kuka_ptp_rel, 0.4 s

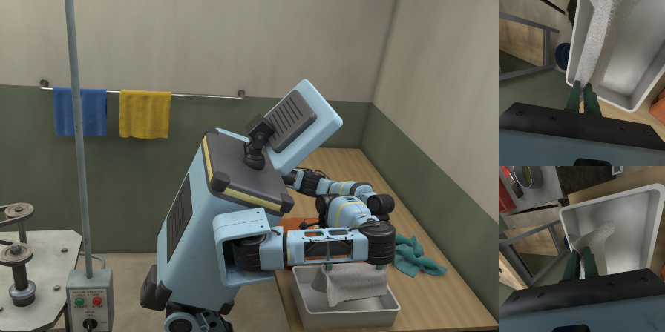R joints 121 15 -104 116 98 -100 99, 352 -97 990, 2 -42 -91, -1 91 -42, 9. L joints 92 2 -65 73 76 -84 63, 528 -104 993, 1 -43 -90, 1 90 -43, 9. Torso joints 460. Base. Camera -203 -1215 1981, 19 86 -47, 98 -16 11

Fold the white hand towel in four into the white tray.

R: PTP_REL {A1 -0.09, A2 -6.82, A3 -9.09, A4 -4.34, A5 0.12, A6 -0.45, A7 1.02}
R: GRIP(5.5)
L: PTP_REL {A1 -7.26, A2 1.95, A3 2.17, A4 1.02, A5 0.22, A6 9.42, A7 -4.78}
L: GRIP(4.3)
